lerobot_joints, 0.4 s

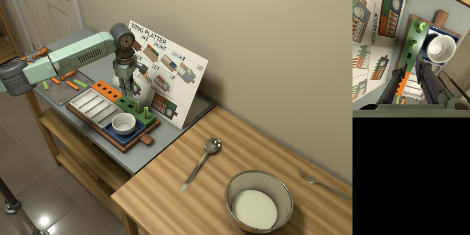R joints 81 115 -95 61 -66 98 51, 632 -468 144, -1 0 -100, -94 -33 1, 21. Torso joints 603. Base. Camera 28 -1244 1035, 51 45 -74, 66 -75 0
{"j1.pos": 81.3, "j2.pos": 114.7, "j3.pos": -95.1, "j4.pos": 61.3, "j5.pos": -66.0, "j6.pos": 98.0, "j7.pos": 51.2, "grip.pos": 18, "t1.pos": 603.2, "forward.pos": 0.0, "left.pos": 0.0, "turn_left.pos": 0.0}

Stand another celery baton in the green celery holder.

{"j1.pos": 86.9, "j2.pos": 112.7, "j3.pos": -87.6, "j4.pos": 81.4, "j5.pos": -67.3, "j6.pos": 97.3, "j7.pos": 24.1, "grip.pos": 18, "t1.pos": 603.1, "forward.pos": 0.0, "left.pos": -0.1, "turn_left.pos": 0.0}
